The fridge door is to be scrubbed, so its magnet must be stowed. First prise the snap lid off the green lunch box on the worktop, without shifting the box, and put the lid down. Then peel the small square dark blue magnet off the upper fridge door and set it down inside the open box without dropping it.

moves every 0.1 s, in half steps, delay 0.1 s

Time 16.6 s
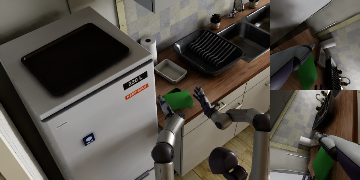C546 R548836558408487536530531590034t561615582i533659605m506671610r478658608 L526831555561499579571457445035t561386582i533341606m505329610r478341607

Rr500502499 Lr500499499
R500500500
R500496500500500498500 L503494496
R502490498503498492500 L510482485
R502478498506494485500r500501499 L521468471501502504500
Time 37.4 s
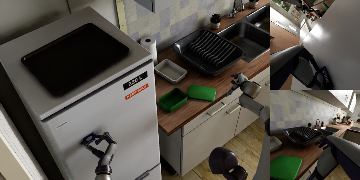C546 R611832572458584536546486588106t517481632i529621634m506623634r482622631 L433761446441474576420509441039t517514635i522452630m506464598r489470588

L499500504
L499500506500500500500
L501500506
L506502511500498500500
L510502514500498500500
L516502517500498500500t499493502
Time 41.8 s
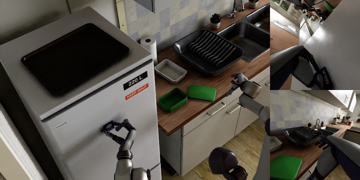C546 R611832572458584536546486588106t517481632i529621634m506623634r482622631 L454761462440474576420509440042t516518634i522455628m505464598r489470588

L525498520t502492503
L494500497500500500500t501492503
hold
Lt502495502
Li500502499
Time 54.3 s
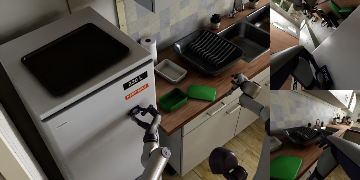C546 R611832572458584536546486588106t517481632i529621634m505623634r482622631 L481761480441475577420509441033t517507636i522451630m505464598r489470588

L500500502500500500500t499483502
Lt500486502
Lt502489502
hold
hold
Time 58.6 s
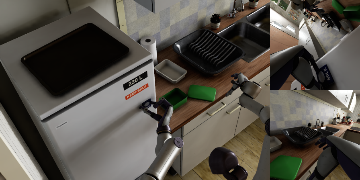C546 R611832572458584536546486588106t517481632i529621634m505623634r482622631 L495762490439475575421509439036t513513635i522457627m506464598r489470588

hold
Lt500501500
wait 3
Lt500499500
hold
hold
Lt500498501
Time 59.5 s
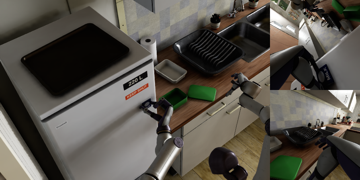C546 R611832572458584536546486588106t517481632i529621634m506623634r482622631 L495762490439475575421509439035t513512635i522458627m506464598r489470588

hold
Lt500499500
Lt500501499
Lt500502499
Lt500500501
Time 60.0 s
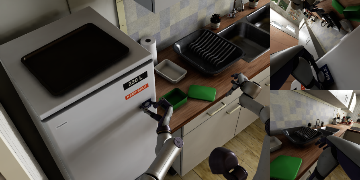C546 R611832572458584536546486588106t517481632i529621634m506623634r482622631 L495762490439475575421509439034t513511636i522458627m505464598r489470588

hold
hold
hold
Li501493504
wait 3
Li500495503
hold
Li500496503
Li500497502
Li500498502
hold
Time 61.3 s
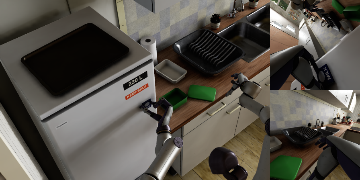C546 R611832572458584536546486588106t517481632i529621634m505623634r482622631 L494762491439475575421509439033t514510636i522458626m505464598r489470588

hold
Li500496503
Lt500499501i500495504
L495504503t500498501i500494504
L495508503t500499501i501492505
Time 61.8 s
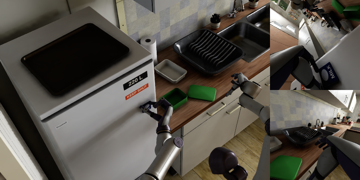C546 R611832572458584536546486588106t517481632i529621634m505623634r482622631 L494762491439475575421509439033t513510636i522459626m506464598r489470588

L495512503t500502500
L495512503t500503499
L495512505
L495510505t500502499
Lt501500500
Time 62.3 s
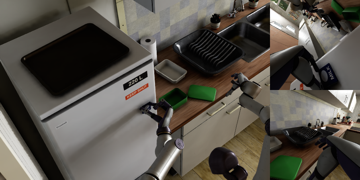C546 R611832572458584536546486588106t517481632i529621634m505623634r482622631 L495765490439475575421509439035t513512635i522457627m506464598r489470588

Lt500499500i500495503
Lt500498501i500496503
Lt500498501i500497503
L500500500t500497501i500497502
Lt500499501i500497503
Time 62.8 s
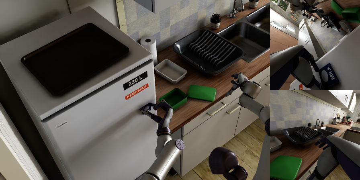C546 R611832572458584536546486588106t517481632i529621634m506623634r482622631 L495765490439475575421509439034t513511636i522458627m506464598r489470588

Lt500501500i500496503
hold
Li500495503
Lt500501499
Lt500499500i500499500
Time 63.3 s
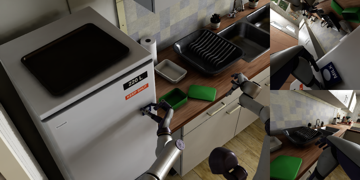C546 R611832572458584536546486588106t517481632i529621634m505623634r482622631 L495765490439475575421509439036t514511636i522454630m505464598r489470588

L502500498i500501499
L505502495t500497501i500502498
L507510491
L511522492502502500500
L511528496i500499500
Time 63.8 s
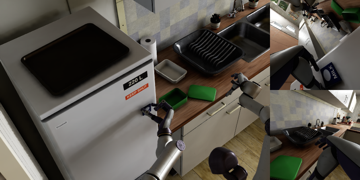C546 R611832572458584536546486588106t517481632i529621634m506623634r482622631 L496767489439475575421509439033t514509636i522455629m505464598r489470588

L506530501
L502522502i500499501
hold
hold
L500500500
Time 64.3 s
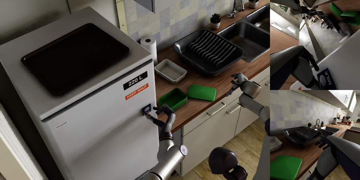C546 R611832572458584536546486588106t517481632i529621634m505623634r482622631 L497772489440474575421509440033t514508636i522454629m505464598r489470588

hold
Lt505509498
hold
Lt504509497
Lt501507498
hold
Lt500502500
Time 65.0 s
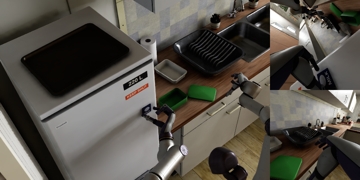C546 R611832572458584536546486588106t517481632i529621634m506623634r482622631 L497772489440474575421509440044t519519633i522454630m506464598r489470588

Lt500501500
hold
hold
Lt500501500
Lt500502499
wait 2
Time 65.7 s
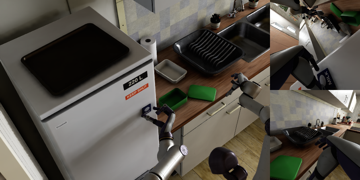C546 R611832572458584536546486588106t517481632i529621634m506623634r482622631 L497772489440474575421509440046t519521632i522454630m506464598r489470588

L495500505
L490500511
L490500513t500499501
L493500509
L497500508t500499500
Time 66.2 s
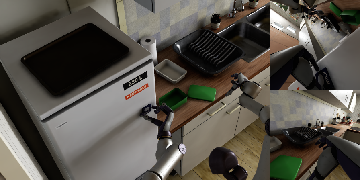C546 R611832572458584536546486588106t517481632i529621634m506623634r482622631 L495772491440474575421509440046t519521633i522454630m506464598r489470588

L499500504t500501500
hold
Lt501501500i500498500
Lt500499500
Lt500499500i500497501
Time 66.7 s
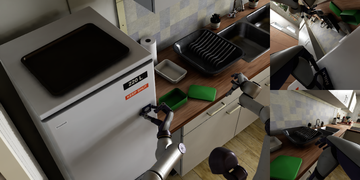C546 R611832572458584536546486588106t517481632i529621634m505623634r482622631 L495772492440474575421509440047t519522632i522454629m505464598r489470588

Lt497491503i500499501
Lt500493503
Lt501493503i500501500
Lt503493503
Lt501492503i500502500
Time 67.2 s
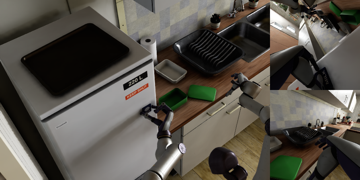C546 R611832572458584536546486588106t517481632i529621634m505623634r482622631 L495772492439474575421509440041t518516634i522453629m505464598r489470588

Lt499489503
Lt498487504
hold
L499500504500502500500i500501499
Lt500491503
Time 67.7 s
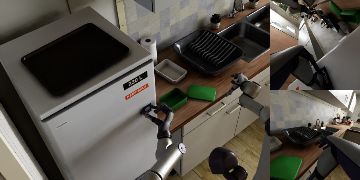C546 R611832572458584536546486588106t517481632i529621634m505623634r482622631 L495772491439474575421510440038t515513635i522453630m505464598r489470588

hold
hold
L503500505
L507500509i500501499
L512500512
L514502514
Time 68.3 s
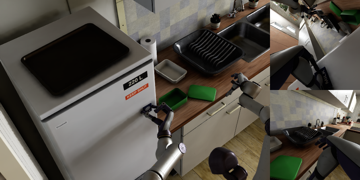C546 R611832572458584536546486588106t517481632i529621634m506623634r482622631 L497772493440474575421509440038t514513635i522453630m506464598r489470588

L514500514t501492502
L516500515
L514500516500498500500
L512500516i500502498
L510500516500496500500
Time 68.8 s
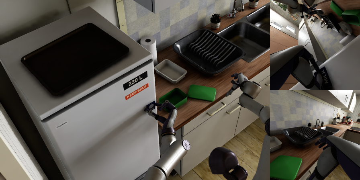C546 R611832572458584536546486588106t517481632i529621634m506623634r482622631 L500772496438475575422510439038t513513635i522453629m505464598r489470588

L506500513500494500500
L506500515500492500500
L504500513500492500500
hold
L499500506
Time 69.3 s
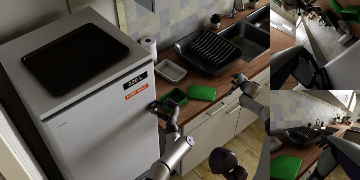C546 R611832572458584536546486588106t517481632i529621634m506623634r482622631 L502772498434475571426510434039t513513635i522452629m505464598r489470588

L499500504
hold
L499500504500500500500
L499500506500496500500
L503498509502494500500
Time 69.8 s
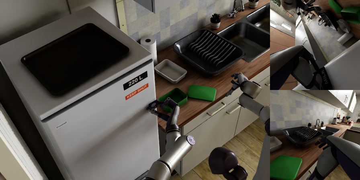C546 R611832572458584536546486588106t517481632i529621634m506623634r482622631 L502772498433475569427510432039t513513635i522452629m505464598r489470588

L508498511
L512498514
L514498514500500498500
L514498516502498498500
L512500516502498498500
